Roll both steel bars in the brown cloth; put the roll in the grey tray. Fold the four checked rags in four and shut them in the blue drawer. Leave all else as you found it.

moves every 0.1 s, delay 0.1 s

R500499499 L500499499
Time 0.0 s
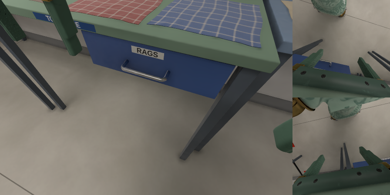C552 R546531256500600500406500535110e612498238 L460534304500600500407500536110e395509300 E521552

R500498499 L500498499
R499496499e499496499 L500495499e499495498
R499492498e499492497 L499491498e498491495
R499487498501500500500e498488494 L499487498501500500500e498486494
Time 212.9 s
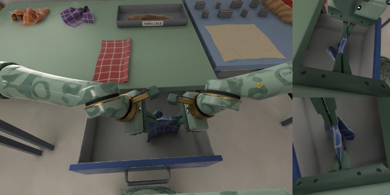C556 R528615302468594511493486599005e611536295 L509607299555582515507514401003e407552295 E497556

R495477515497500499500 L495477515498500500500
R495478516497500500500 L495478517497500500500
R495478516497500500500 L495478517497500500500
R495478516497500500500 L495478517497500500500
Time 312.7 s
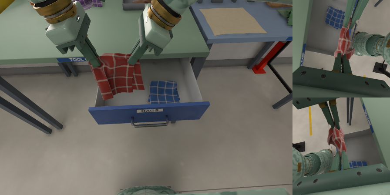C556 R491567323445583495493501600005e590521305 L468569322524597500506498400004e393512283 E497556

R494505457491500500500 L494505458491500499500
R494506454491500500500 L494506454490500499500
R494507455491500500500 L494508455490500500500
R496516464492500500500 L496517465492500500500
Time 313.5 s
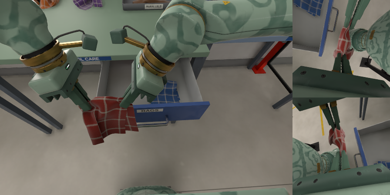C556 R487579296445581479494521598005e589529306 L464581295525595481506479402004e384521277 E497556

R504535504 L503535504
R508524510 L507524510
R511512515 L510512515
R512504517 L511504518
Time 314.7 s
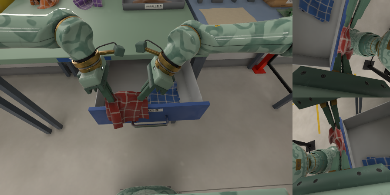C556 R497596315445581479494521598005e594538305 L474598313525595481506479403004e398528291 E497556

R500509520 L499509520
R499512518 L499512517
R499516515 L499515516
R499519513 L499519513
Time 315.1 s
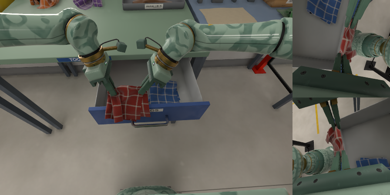C556 R497600323445581479494521598005e590541306 L474602322525595481506479403004e402531293 E497556

R499520511 L499521511
R499521510 L499521510
R499521509 L499520510
R499521508 L498521508
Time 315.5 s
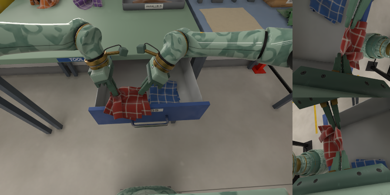C556 R496609329445581479494521598005e587546307 L473611327525595481506479403004e405536295 E497556

R500520507 L499521507
R500520506 L499521507
R499520506 L499520506
R499521506 L499520506
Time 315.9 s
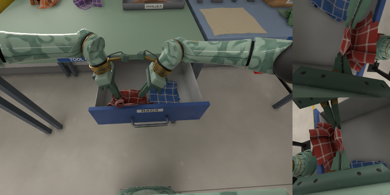C556 R496618332445581480494521598005e584552307 L473620331525595481506479403004e408542297 E497556

R499520506 L499520506
R500518506 L499518506
R500516505 L499516506
R499513506 L499514507
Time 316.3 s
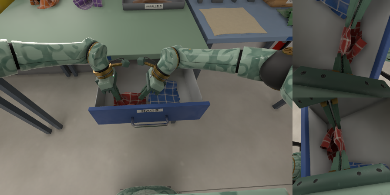C556 R495627335445581480494521598005e580557307 L472629334525595481506479403004e411547298 E497556

R499512507 L499512508501500500500
R499510510501500500500 L499510510502500500500
R499508512503500500500 L499508513503500500500
R499507514504500500500 L499506514504500500500
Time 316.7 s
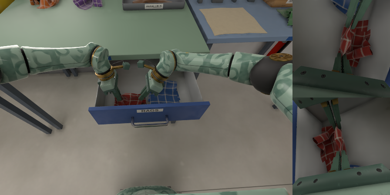C556 R495632339445581480494520598005e576561306 L472635337525595482506480402004e414551298 E497556

R499506515505500500500 L499505514505500500500
R498504515506500500500 L498504516506500501500
R498502515507500500500 L498503516507500501500
R499501513506500500500 L498502513506500500500
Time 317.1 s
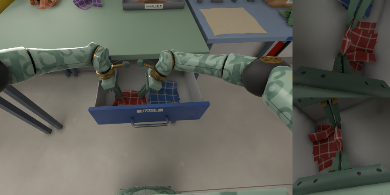C556 R494635345445582486494514599005e572563307 L471637344525596488506486401004e417553299 E497556

R499501509504500500500 L499501509504500500500
R499501504
R500500501501500500500 L500501501
L500500500501500500500
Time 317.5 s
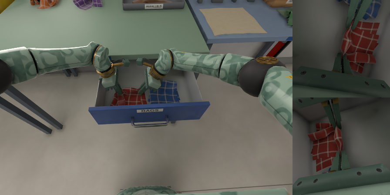C556 R494636349445583490494508600005e570563307 L471638348525597494506492401004e418553299 E497556

hold
hold
R501494499 L500494498
R501487497 L500487497
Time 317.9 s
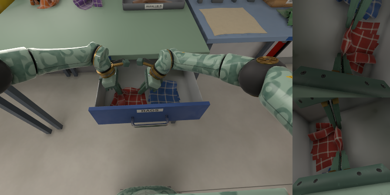C556 R494636349445583491494507600005e570563307 L471638348525597495506493400004e417553299 E497556

R501479495 L500480495
R501475494 L500475493
R500473494 L501472493
R501473494 L501473493e492479499
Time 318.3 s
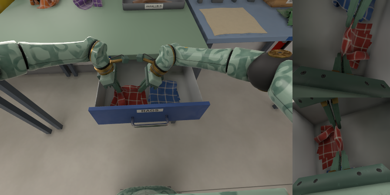C556 R494628348445583491494507600005e575558308 L471630346524597495506493400004e414548299 E497556

R501472493 L501473492
R501470493 L501471492
R501467492 L501467492
R502464492499500500500e510476501 L501464491499500500500
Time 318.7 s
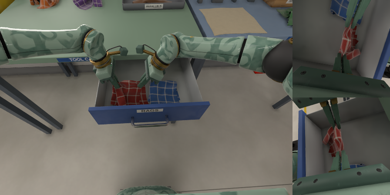C556 R494616345445583491494507600005e580551308 L471619343525597495506493400004e410540298 E497556

R502462491 L502462490498500500500
R502462491499500500500 L502462490
R501463491498500500500 L502462491498501500500
R501462491 L502462490
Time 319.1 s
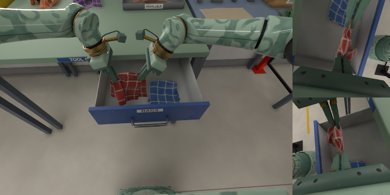C556 R495601341445583490494508600005e584541308 L472603340525597494506492401004e406531296 E497556

R502462489498500500500 L502463488498500500500
R503463486498500500500 L502464485497500500500
R503464480497499500500 L503464480496500500500
R503465474495499500500 L504465474496500500500
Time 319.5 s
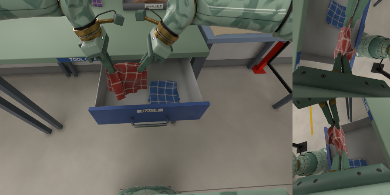C556 R496585337445582489495510599005e588532307 L473587335525596491506490401004e404522294 E497556

R504469468495500500500 L505470468495500500500
R505475464495500500500 L505475464495500500500
R506486461 L505486460496500500500
R506495458497500500500e516493491 L505496457497500500500
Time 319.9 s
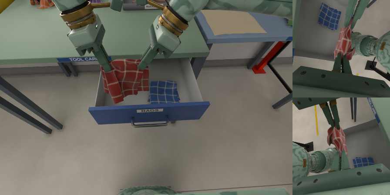C556 R498572324445582484494516599005e594526304 L475574323525596486506484402004e401515290 E497556

R505500456 L506501455
R505502456498499500500 L506503456498501500500
R505509461498499500500 L505509461498501500500
R505517469 L504518469498500500500e496506499
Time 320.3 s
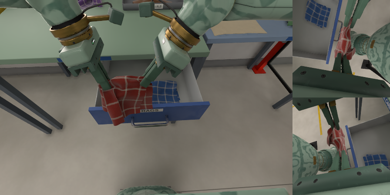C556 R500571306445581481494519598005e600524301 L477573304525595483506481402004e396515286 E497556

R503526481 L503526482
R502531493499500500500 L502530493
R502533499 L501532499
R502531500 L501532500
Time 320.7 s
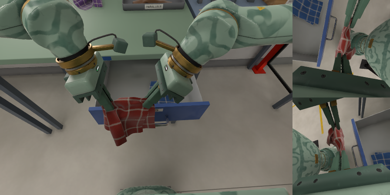C556 R502581297445581480494520598005e602529300 L478583296525595482506480402004e396519287 E497556

R501525499 L501525499500500500500
R501517499 L501517499
R501508500 L500508500
hold
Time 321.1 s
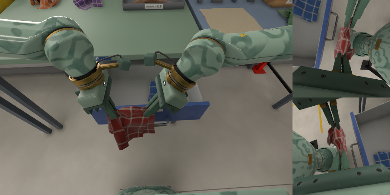C556 R502592297445581480494521598005e602535301 L479594296525595481506479402004e396525289 E497556

R500500499
hold
hold
hold
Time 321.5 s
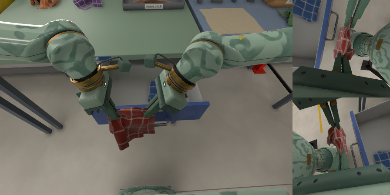C556 R502593297445581480494520598005e602535301 L479595296525595482506480402004e397526289 E497556

hold
hold
hold
R500500505 L499501504
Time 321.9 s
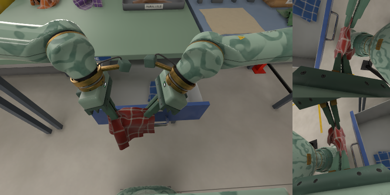C556 R502593297445581480494520598005e602535301 L479595296525595482506480402004e396526289 E497556

R499501510 L499501510
R498503516499499499500 L499502516
R498503520 L498503520
R496503521 L496503522
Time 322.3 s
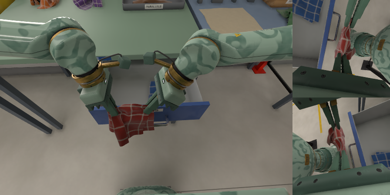C556 R502594301445581479494521598005e601536301 L479596300525595481506479402004e397526290 E497556

R495503521 L495502521500500499500
R494503521e489499506 L494503520
R493503520 L493504521
R493504520 L493505521
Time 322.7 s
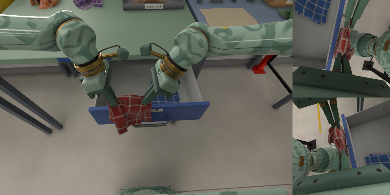C556 R500595311446581478493522597005e597536303 L476597309526595481506479402004e398528291 E497556

R494506520 L494505520
R494508519 L494507519
R494510518 L494509519
R495513517 L495513517
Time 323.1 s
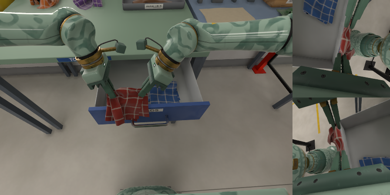C556 R497598319445581479493521597005e592538306 L474600318526595481506479402004e399529292 E497556

R497516516 L497517515
R498519513 L498519514e508507505
R499521511 L498521512
R499522509 L498521510
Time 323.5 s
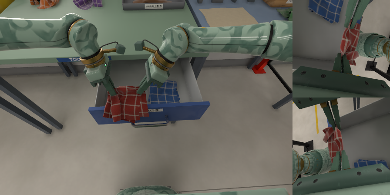C556 R495604326445581479494521597005e587543307 L472607325526595481506479402004e402533294 E497556

R499522509 L499521509
R499521508 L499521508
R499521506 L499521507
R500521506 L499521506
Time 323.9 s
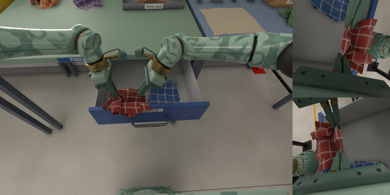C556 R494614330445581479494521597005e583549308 L472616329526595481506479402004e406538296 E497556

R500521506 L499521507
R499521506 L499521507
R499520507 L499520507
R500517506 L499517506
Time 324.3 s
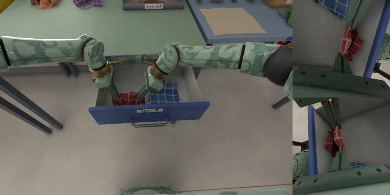C556 R494623333445581479494521598005e580555307 L471626332526595481506479402004e409544297 E497556

R500515506 L499515506
R499513507 L500513507
R499512508501500500500 L499512508
R499510511502500500500 L499509511502500501500
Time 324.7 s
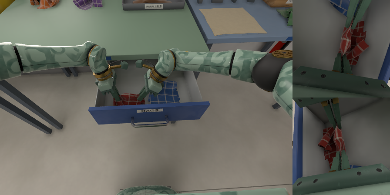C556 R494631336445581479494521598005e576559307 L471633335526595481506479402004e412549298 E497556

R499507513503500500500 L499508513504500501500
R499506514504500500500 L498506515505499500500
R498505515505500500500 L498504515505500500500
R498503516506500500500 L498503516506500500500
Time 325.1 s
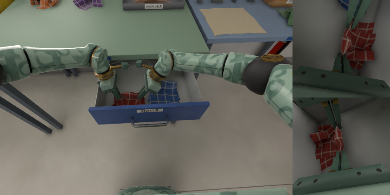C556 R493634342445582482494517598005e572562307 L470637341525596485506483402004e415551299 E497556

R498502516507500500500 L499503516506500501500
R498501513506500500500 L499502513505500501500
R500501509504500500500 L499501509504500500500
R500500504 L499500504
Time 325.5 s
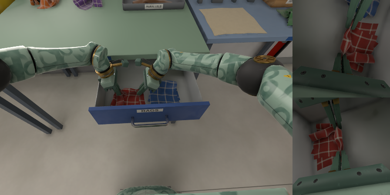C556 R492636349445583489493509599005e569562307 L470638347524597492506491401004e417552299 E497556

R500500501
L500500500
hold
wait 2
L499500501502500500518
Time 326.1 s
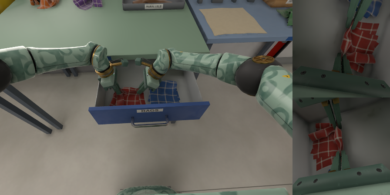C556 R492636350445583490493507600005e568563307 L470638348525597494506492400004e417553299 E497556

L499500504503500501500
L499499506504500501500
R500499500501501501500 L499498507504500500500
L498499507505500500500
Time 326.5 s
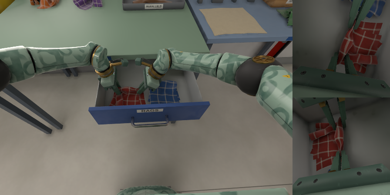C556 R493636350445583490494507600005e568563307 L469638350524597498506497400022e417552299 E497556

L498499508506500501500
R500500500501500500500 L498498510507500501500
R500500500502500500500 L498498511509500500500
R500500500502500500500 L498498512510500500500
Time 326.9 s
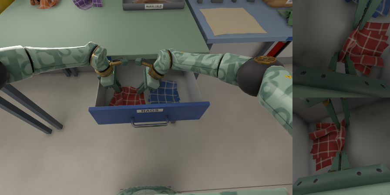C556 R492636350444583492494506600005e569563307 L468638354523597507506506400022e416552299 E497556

R500500501502500500500 L497498511509500501500
L497498509507500501500
R500500500501500500500 L498498507506500500500
hold
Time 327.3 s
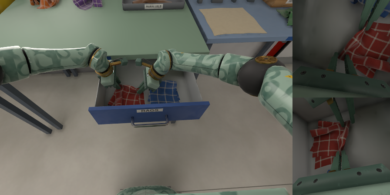C556 R492636350444583494494504600005e570563307 L468637359522596519506518402022e414551298 E497556

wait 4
R499500499
hold
R499500499
hold
hold
R499499502501500500520 L498498500
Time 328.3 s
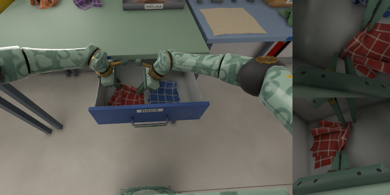C556 R492636350444583494494503600005e570563307 L468637359522595521506520402022e414551298 E497556

R499498504502500500500 L498495500
R499498506503500500500 L498492501
R500497507504499500500 L498490500499501498500
R500496508505499500500 L498490499
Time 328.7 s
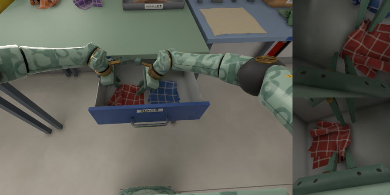C556 R492636351444583496494501600025e569562307 L468635359522595521506520402022e413550298 E497556

R500496509506500500500 L498490499
R499494510508500501500 L499488498
R499492512510500501500 L501486498
R499489511510500501500 L501484497499501500500
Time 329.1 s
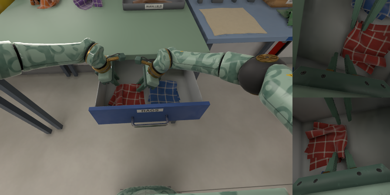C556 R492634355444583503494492599025e570562307 L467631359524595520506519402022e412548298 E497556

R500486507507500500500 L500484495498501500500
R502482503 L500482493497500499500
R504478500500500500500 L500481491495500500500
R509474493495500499500 L500480486494500501500
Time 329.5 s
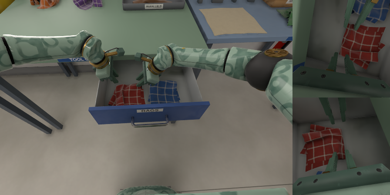C556 R492628359444582511494482598025e573558308 L467624358524595518506517402022e410544297 E497556

R516470489492501497500 L501480481492500503500
R519468486491501495500 L500480478492500503500
R520469485491500495500 L501481478492500503500
R516475488492500496500 L500485482493500503500
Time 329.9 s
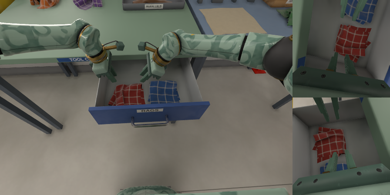C556 R498616355447584505494491599025e579549309 L467616351521597508505507400022e408537297 E497556

R511483492494500498500 L500490488495500503500
R505492495496500499500 L500495494
R502497498 L500498497499500500500
L500499499
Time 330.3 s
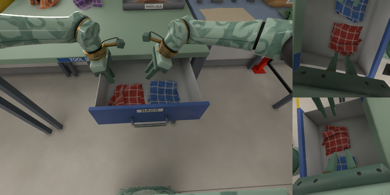C556 R503609351450586497494500600025e583543308 L467611345518598501505500400022e408533297 E497556

hold
R500499499 L501500499500499500524
L501500498499496501500
L501501497499492502500
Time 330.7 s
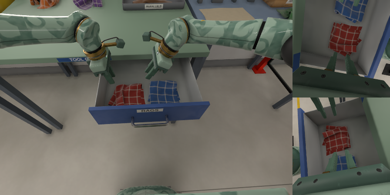C556 R503609351450586497494500600025e583543308 L467611345518598501506500400042e408533297 E497556

L502502496498488502500
L502502495497485503500
L502503494497484503500
L502503494498484503500
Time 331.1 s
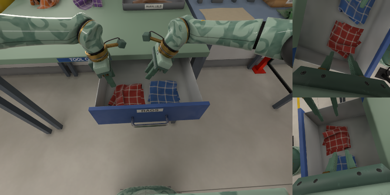C556 R503609351450586497494500600025e583543308 L468612344515599500522497403046e409533297 E497556

L502503494497484503500
L502502495497483503500
L503503494497483503500e507498503
L503503494497484504500e508497503
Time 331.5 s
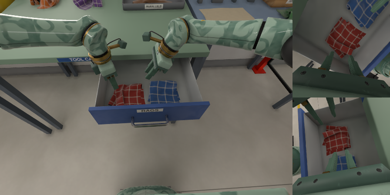C556 R503609351450586497494500600025e583543308 L469614342510599499545495411046e411533298 E497556

L502502494497484504500e508497503
L502503494497483503500e507500503
L502503494497483503500e505502502
L502503494497484503500
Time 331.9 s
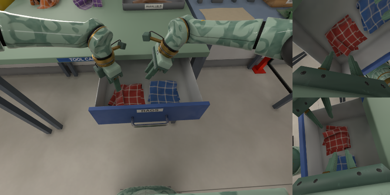C556 R503608351450586497494500600025e583543308 L470615339506600497566494425046e414532299 E497556

L503503495498484503500
L502503494498484503500
L502503494497483503500
L502504494497484504500
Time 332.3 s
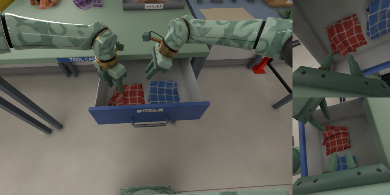C556 R503608351450586497494500600025e583543308 L471617337502600494583495444046e416533300 E497556

L502505492498484505500
L502506490498484506500
L502507490498484506500
L502508491498485506500
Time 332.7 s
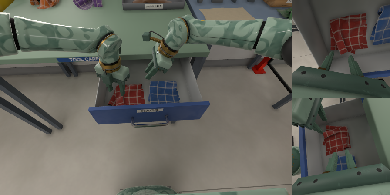C556 R503608351450586497494500600025e583543308 L471619334497599490594499466046e419534301 E497556

L502508491498485506500
L501507492498484507500
L501507493498484507500
L501508493498485506500
